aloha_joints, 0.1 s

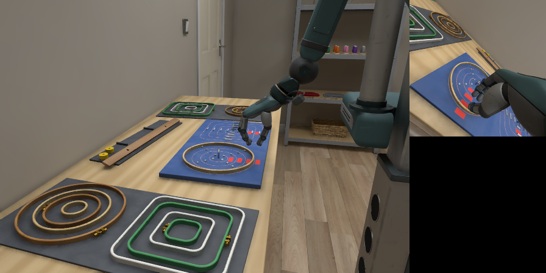R joints -90 26 138 -22 0, 44 434 85, 0 2 -100, 0 100 2, 14, tips 15 32 124, 21 61 125, 4 61 125. Torso joints 649. Base. Camera -802 361 400, 91 24 -34, 25 -97 0
[-1.572, 0.453, 2.407, -0.383, 0.004, 0.14, 0.015, 0.032, 0.124, 0.021, 0.061, 0.125, 0.004, 0.061, 0.125, 0.649, 0.000, 0.000, 0.000]

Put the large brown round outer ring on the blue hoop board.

[-1.572, 0.430, 2.408, -0.359, 0.003, 0.14, 0.015, 0.032, 0.124, 0.021, 0.061, 0.125, 0.004, 0.061, 0.125, 0.649, 0.000, 0.000, 0.000]
